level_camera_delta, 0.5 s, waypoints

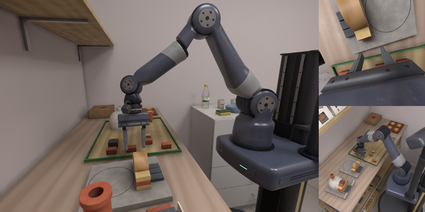R -94 268 524, 5 97 -25, -98 -1 -21, 52. Base. Camera 335, 0 22 98, 100 1 0

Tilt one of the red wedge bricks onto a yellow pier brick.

R470507579453505491500 B500500500
